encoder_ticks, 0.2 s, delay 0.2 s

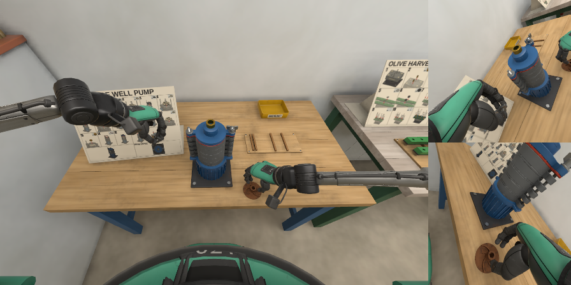R joints 81 63 -125 122 18 -29 60, 350 -151 60, 0 0 -100, 76 65 0, 33, tips 14 23 124, 24 71 125, 7 71 125, -10 40 66, -22 39 59. L joints 83 75 -90 132 63 -53 34, 411 175 255, 0 -1 -100, -87 50 0, 8, tips 16 -35 124, 24 -57 125, 6 -60 126, -10 -43 56, -22 -42 51. Torso joints 334. Base. Head 0 49. Camera 96 0 625, 63 0 -78, 0 -100 0
2964,2770,630,3437,2258,1719,2727,33,14,23,124,24,71,125,7,71,125,-10,40,66,-22,39,59,2997,2906,1029,3545,2768,1448,2435,8,16,-35,124,24,-57,125,6,-60,126,-10,-43,56,-22,-42,51,334,0,0,2048,2049,2602

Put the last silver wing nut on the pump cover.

2965,2770,629,3436,2258,1720,2726,33,15,23,124,23,71,125,7,71,125,-10,41,66,-21,39,59,3074,2653,1045,3511,2657,1128,2911,0,16,-48,120,23,-53,124,6,-52,122,-10,-43,56,-21,-41,52,334,0,0,2048,2048,2602
